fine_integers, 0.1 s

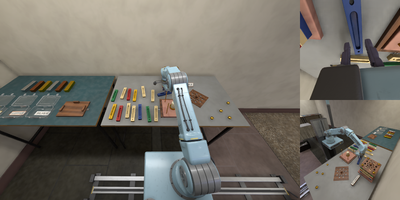R 737 48 49, -1 1 -100, -95 -31 1, 33. Base. Camera 18 184 712, 66 0 -75, 0 -100 0
73746,4797,4931,25420,-18460,-155,3342,0,0,0

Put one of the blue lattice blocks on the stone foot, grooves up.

73865,4091,2659,25431,-18446,-146,3341,1,-14,0
